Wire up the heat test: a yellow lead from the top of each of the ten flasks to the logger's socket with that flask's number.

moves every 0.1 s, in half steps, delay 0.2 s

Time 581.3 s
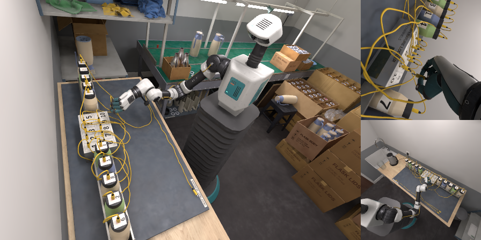C543 R440673437407537496504500400000t518538605i519559608m507545563r490543556l478542551e539684508

B498476500
B498479500
B499484501
B500489500
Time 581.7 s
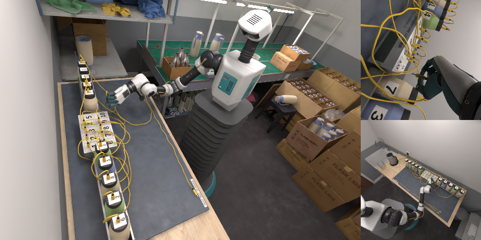C543 R433673446407537496504500400000t518538605i519559608m507545563r490543556l478542551e530684518

B500493500
hold
hold
hold
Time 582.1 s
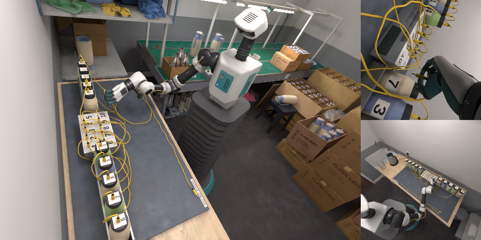C543 R429673449407537496504500400000t518538605i519559608m507545563r490543556l478542551e527684522

hold
hold
hold
hold
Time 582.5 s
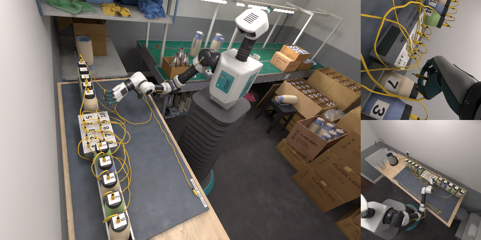C543 R430673448407537496504500400000t518538605i519559608m507545563r490543556l478542551e527684522

hold
hold
R492492482500494500500
R475490463500488500500t501505498i500494497
R455488443500480500500
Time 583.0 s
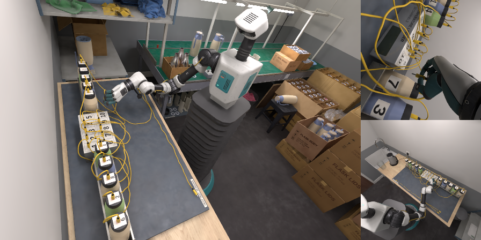C543 R430673449407537496504500400000t518538605i519559608m507545563r490543556l478542551e526684522

R441488431500472500500t502506498i501494497
R425490431499470502500t501506497
R420494444499474502500t501508496i501493496
R430500459499484502500t501509495i502491495
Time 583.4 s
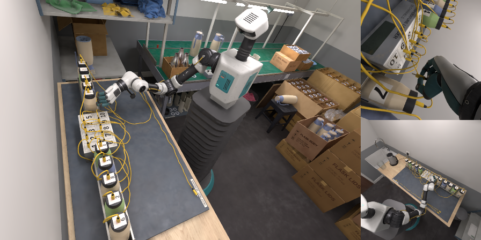C543 R421671438409537484518500402000t519538606i518558608m507545563r490543556l478542551e519680512

R451508471t501510494i502490494
R477520483t500512494i502488494
R494526493t500510494i502489494
R502530501500500500500t500506497i502493497
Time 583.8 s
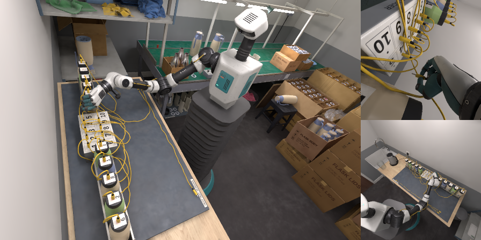C543 R406673428411536473529500404000t519538606i519559608m507545563r490543556l478542551e509671500

R506528502i501494497
R506516502
R504506500
Ri501493497
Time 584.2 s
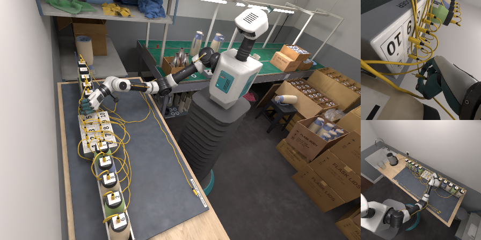C543 R405679427411536472530500404000t518538606i519558608m507545563r490543556l478542551e509671499

Ri501494497
hold
Rt500506497
hold
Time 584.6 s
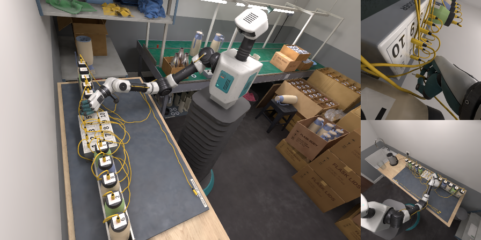C543 R405680427411537472530500404000t518538606i518558608m507545563r490543556l478542551e510672499

hold
hold
hold
R504496501
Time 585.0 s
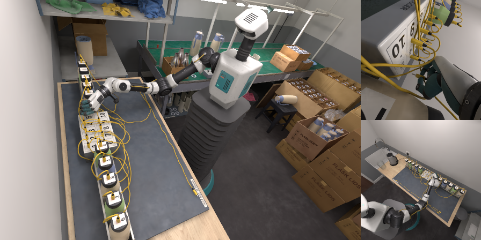C543 R405680427411537472530500404000t518538606i518558608m507545563r490543556l478542551e510672499

hold
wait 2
R506510500496500500500
R508526501494500500500
R507530503494500500500
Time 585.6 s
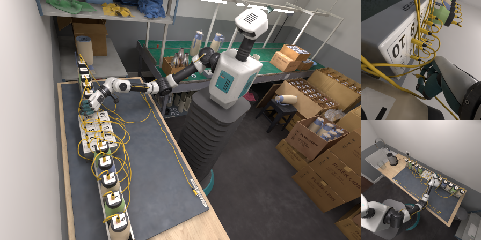C543 R405680427411537472530500404000t518538606i518558608m507545563r490543556l478542551e510672500

R506522502496500500500t501508496i502492496
R504518500t501510495i502491495
R503516497t501511494i502489494
R503516497t501512493i502488493
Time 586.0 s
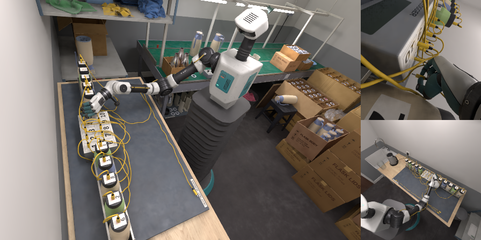C543 R406684428411536471530496405000t518538606i518558608m507545563r490543556l478542551e511673501

R503516497t502514492i503487492
hold
hold
Rt502513492
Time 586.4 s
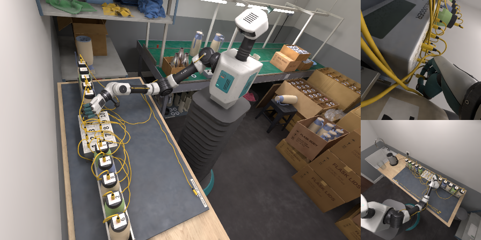C543 R406687428411536470530495405000t518538606i518558608m507545563r490543556l478542551e511673501

hold
R505498498
R505488498
R503482497
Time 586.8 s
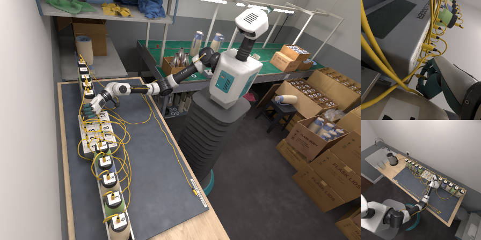C543 R406687428411536470530495405000t518538606i518558608m507545563r490543556l478542551e511673501

R503480497
R503480497
R504484500
R504488500
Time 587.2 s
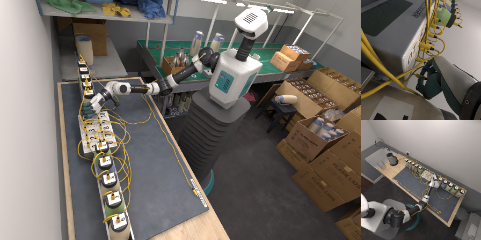C543 R406685428411536471530495405000t518538606i518558608m507545563r490543556l478542551e511673501

hold
Rt501510495i502490495
Rt500506497i501494497
hold
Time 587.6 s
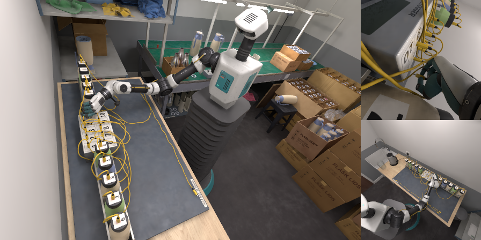C543 R406684428411536471530496405000t518538606i518558608m507545563r490543556l478542551e511673502

hold
R503500499506500496500
R503504499509500493500
R503506499508500495500i501493496
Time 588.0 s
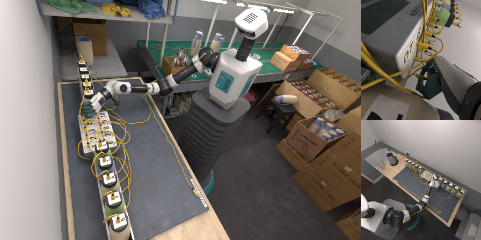C543 R406684428411536471530496405000t518538606i518558608m507545563r490543556l478542551e511673502

R504508500505500498500i501494497
R504508501
R504510501i501493496
R502512501t501508495i502492495
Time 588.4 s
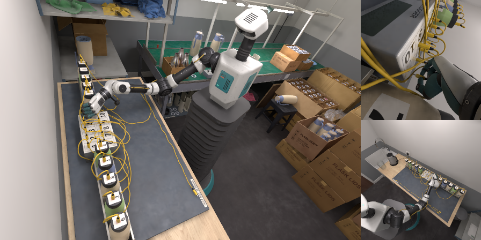C543 R406686428413540473530499405000t518538606i518558608m507545563r490543556l478542551e510672500

R503512499t501510495i502490495
Rt501511494i502489494
Rt501512493i502488493
Rt502514492i503487492
